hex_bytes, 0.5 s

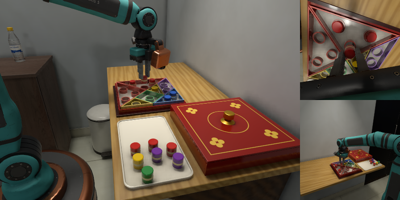R -26 284 773, 0 100 0, 74 0 67, 26. Camera 366, 0 46 89, 100 0 0

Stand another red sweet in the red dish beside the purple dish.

7FE80195B800800800CA3
